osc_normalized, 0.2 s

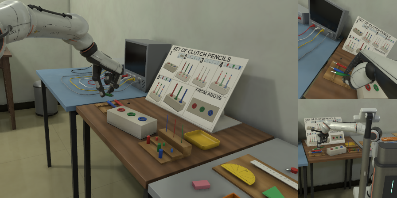R 426 502 84, -1 14 -99, 99 14 0, 0, tips 21 53 176, 23 78 178, 9 64 89, -14 60 79, -31 60 72. Camera 249 -454 388, 34 89 -32, 94 -34 6

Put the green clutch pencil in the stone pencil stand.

[0.018, -0.051, 0.114, -0.196, -0.049, 0.080, 1.00, 0.000, 0.000, 0.000, 0.000, 0.000, 0.000, 0.000, 0.000, 0.000, 0.000, 0.000, 0.000, 0.000, 0.000, 0.000]
